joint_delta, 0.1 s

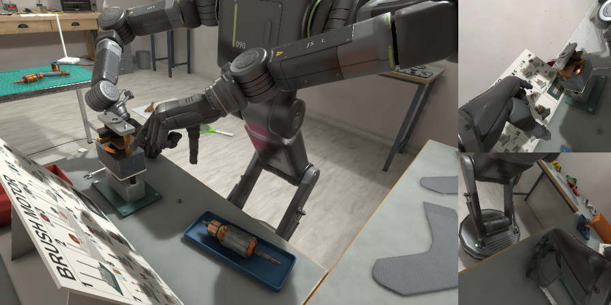R joints 68 52 -103 99 113 -54 -89, 320 -183 815, 0 1 -100, -49 87 0, 7, tips 18 30 106, 18 60 107, 7 44 64, -10 43 56, -22 41 51. L joints 108 51 -125 128 23 -36 83, 438 101 1018, 25 -18 -95, -78 55 -31, 72, tips 15 13 123, 15 -105 124, 6 -43 74, -10 -40 66, -21 -39 59. Torso joints 359. Base. Camera 694 490 1303, -64 -56 -52, -69 72 6

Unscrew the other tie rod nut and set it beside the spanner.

R500500500500500500500523t496484503i497525499m500498507r500498507l501498506 L500500500500500500500499t500500500i500499500m500500500r500500500l500500500 B500500500
